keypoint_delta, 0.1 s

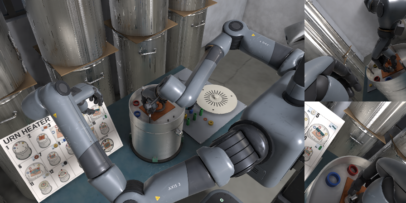R -9 749 711, -1 100 3, -54 -3 84, 2, tips 16 33 123, 24 58 125, 6 45 64, -14 43 56. L -196 618 598, 18 94 30, -49 35 -80, 20, tips 17 -29 123, 25 -65 125, 6 -65 124, -14 -66 121. Base. Camera 991, 0 70 71, 100 0 0

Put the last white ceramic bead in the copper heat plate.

R500500500502501497497501504t500499500i500501500m500500500r500500500 L500500500498502497502499504t500501500i500500500m500500500r500500500 B500500500
